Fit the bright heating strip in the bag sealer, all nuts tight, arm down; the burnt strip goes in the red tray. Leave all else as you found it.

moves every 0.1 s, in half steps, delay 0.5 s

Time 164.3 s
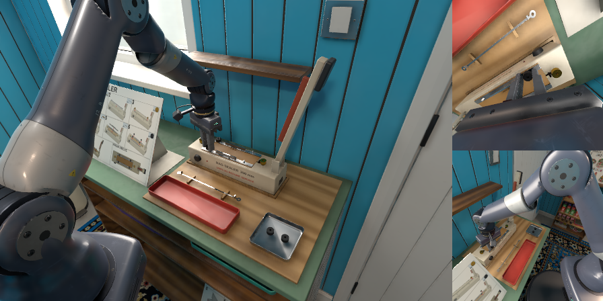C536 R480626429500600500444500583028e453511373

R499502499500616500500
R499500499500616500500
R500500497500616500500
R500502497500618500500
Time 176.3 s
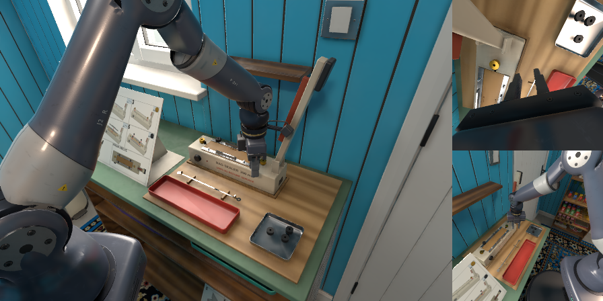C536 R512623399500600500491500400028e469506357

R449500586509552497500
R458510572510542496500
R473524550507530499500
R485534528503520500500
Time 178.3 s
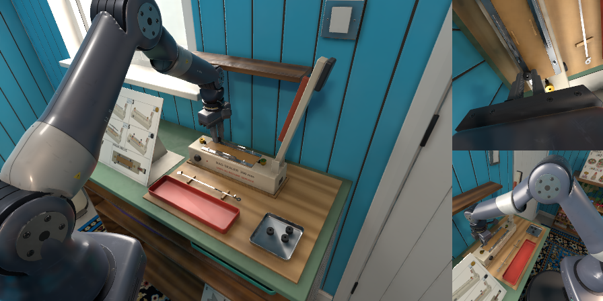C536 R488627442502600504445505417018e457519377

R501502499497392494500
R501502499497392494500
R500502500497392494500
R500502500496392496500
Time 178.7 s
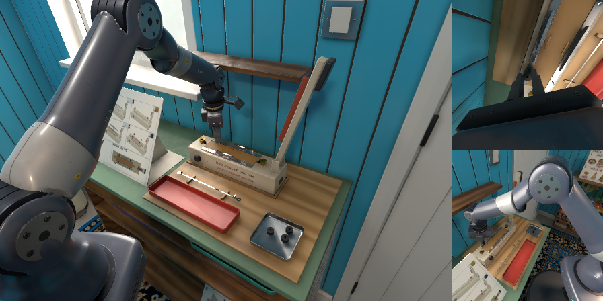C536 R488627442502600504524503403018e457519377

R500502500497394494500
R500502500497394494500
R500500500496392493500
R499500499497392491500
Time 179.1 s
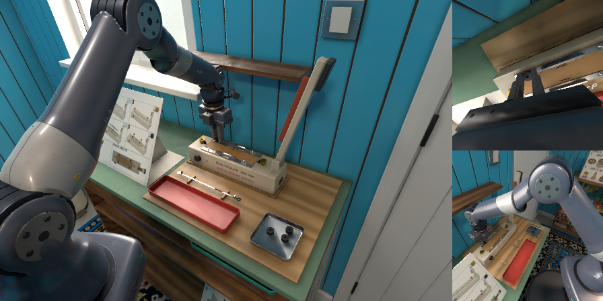C536 R488627441502600505588500453018e457519377

R499500499499390493500
R499502499497392494500
R499500499497394494500
R499502499497392494500
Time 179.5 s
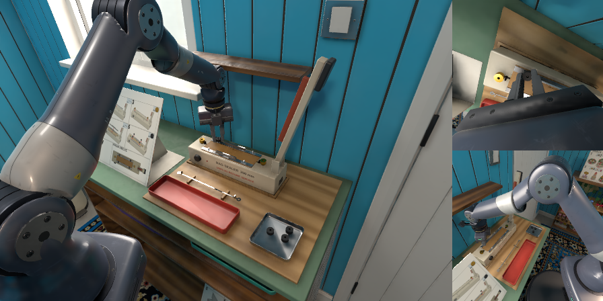C536 R488627441502600503595497532018e457519377

R499502499499392496500
R499502499499390496500
R499500499499398496500
R499502499499438496500
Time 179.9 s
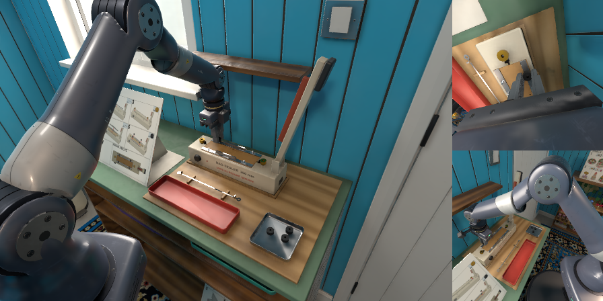C536 R488627441503600503541496591018e457519377

hold
hold
hold
R500502497501518501510
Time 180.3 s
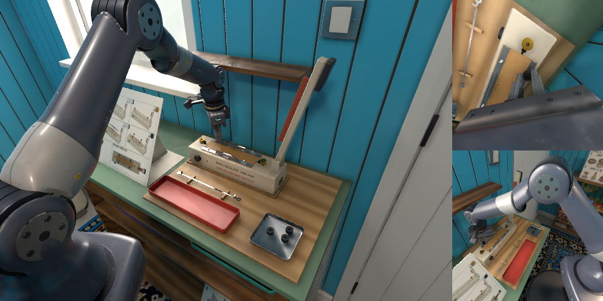C536 R488626442503600504462497592018e457519377

R500502497501540501506
R500500497503570503500
R499500499504594504500
R500500500503604506500
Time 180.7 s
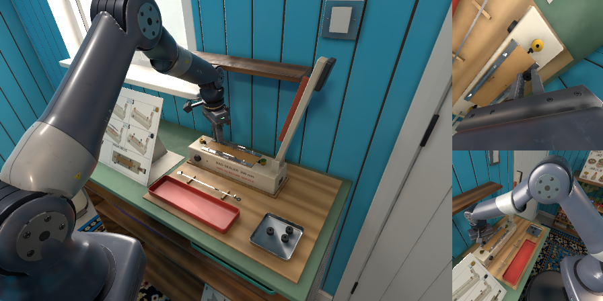C536 R488626442503600504453498588018e456519377

R501500499503608506500
R500500497504610504500
R499500499504610504500
R499502499503606506500
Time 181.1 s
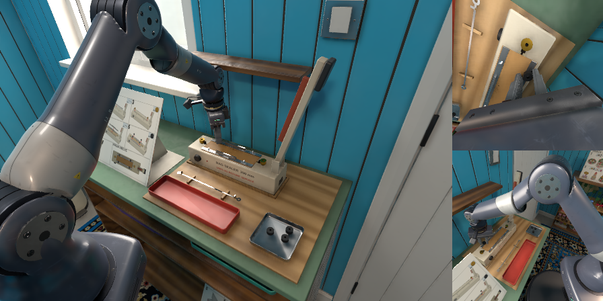C536 R488627441503600504502496600024e456519377

R500502497503608506500
R500500497503608506500
R499500499503608506500
R500502500503610503500
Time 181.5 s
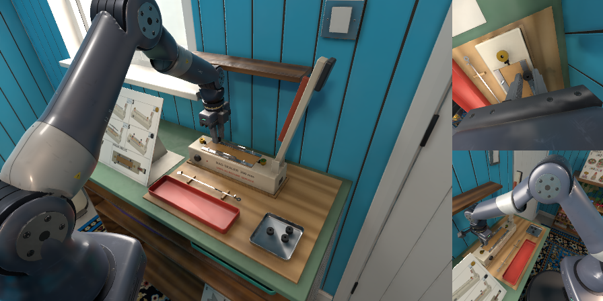C536 R488626442503600504575495566024e456519377

R500502500503608503500
R499500499504606504500
R500500497504608504500
R500500497503608506500
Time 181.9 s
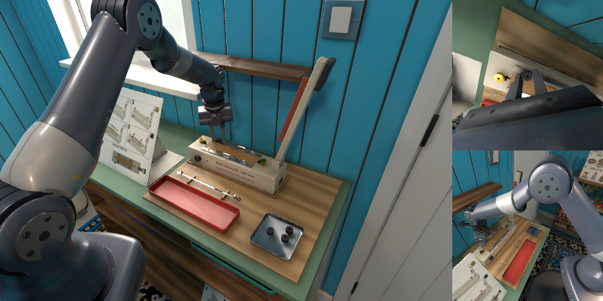C536 R488626441502600504599498490024e457519377

R500500497503610506500
R500502497504610504500
R499502499504608504500
R499500499504608504500
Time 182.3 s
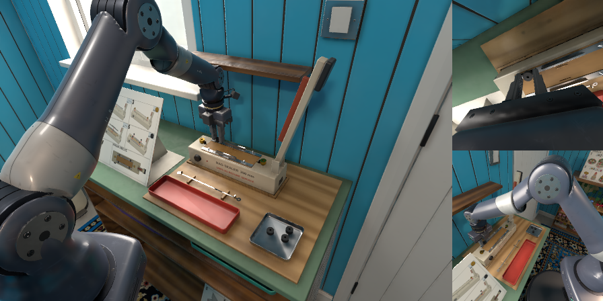C536 R488626442503600504560501420024e456519377

R500500500504608504500
R500500500504608504500
R500502497503602506500
R500502497503562503500
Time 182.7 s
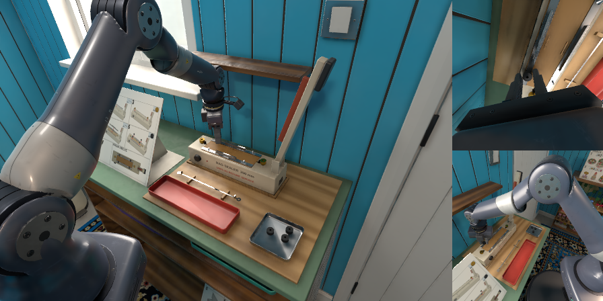C536 R488627441503600504482505402024e457519377

R500500497500520500500
R499500499
hold
hold
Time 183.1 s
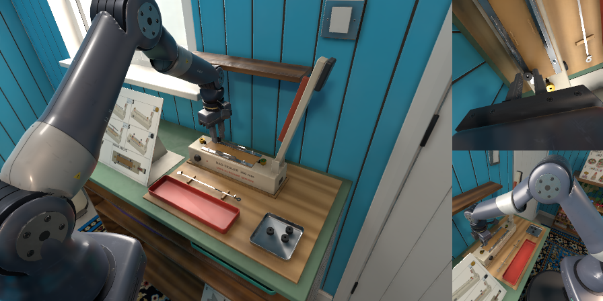C536 R488627442503600504416504446024e457519377

hold
R500500497500482500492
R500500497499460499500
R499500499499430496500
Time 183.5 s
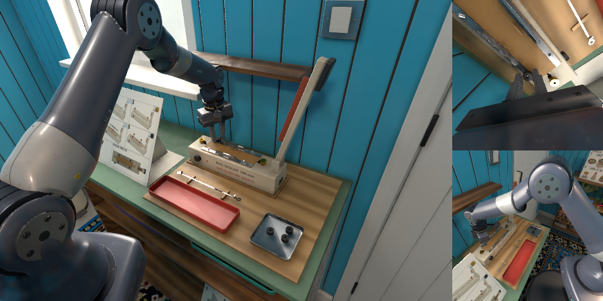C536 R488627442503600504412504454024e457519377

R499500499499406496500
R499500499497394497500
R499500499496392496500
R499500499497392494500
R499500499499390496500
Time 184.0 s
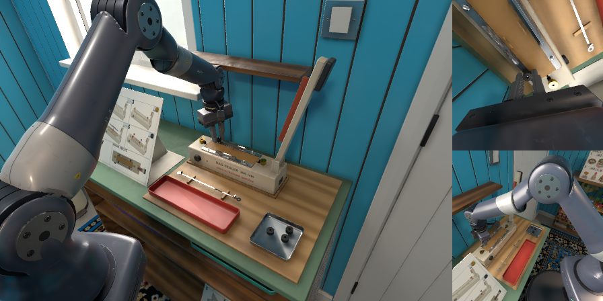C536 R488626441503600504423505436019e456519377

R500500497497392497500
R500500497496392496500
R500502497497394494500
R499502499497392494500
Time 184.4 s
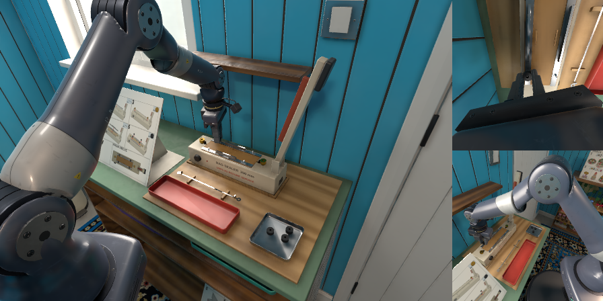C536 R488626442503600504493504400018e457519377

R500502497497392494500
R500502497496392496500
R500500497496392496500
R500500497497392494500
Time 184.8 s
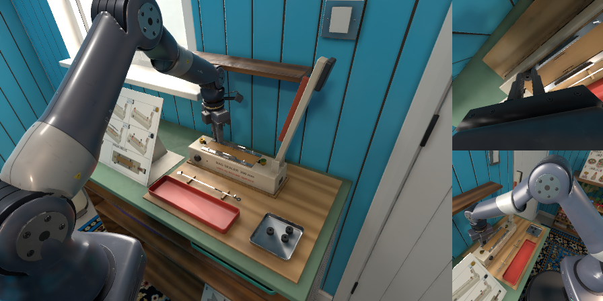C536 R488626442502600504569501428018e457519377

R500500497499392493500
R500500497496390493500
R500502497496392493500
R500502497497392494500
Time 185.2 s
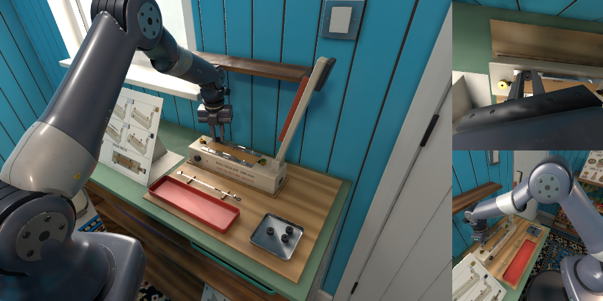C536 R488626442502600504600498502018e457519377

R500502497497392494500
R500500497497390494500
R500500497497392494500
R500500497497400494500
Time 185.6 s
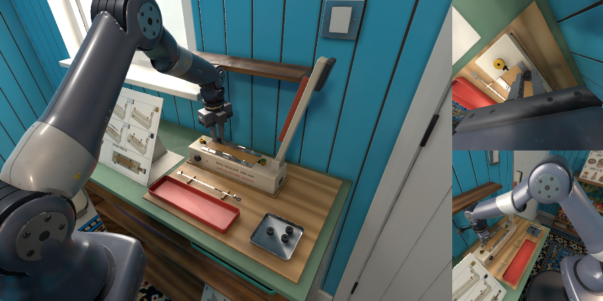C536 R488626442502600503567496575018e457519377

R500500497497438497500
R500502497499478499500
hold
hold
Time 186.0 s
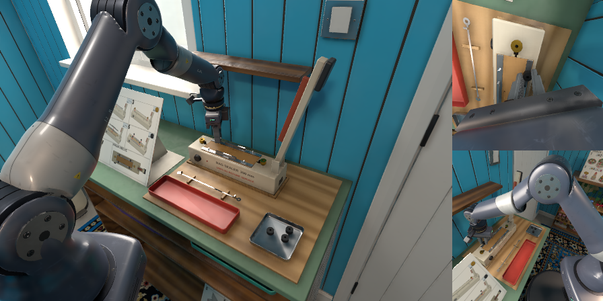C536 R488626442503600504490496599018e456519377

R500502497501520501506
R500502497501542501500
R501500499503570503500
R500500500504594504500
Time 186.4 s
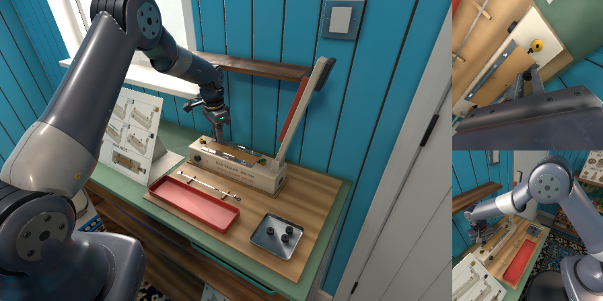C536 R488626442503600504453498588018e456519377

R500500500503606506500
R499500499503608506500
R499500499504610504500
R499500499504610504500
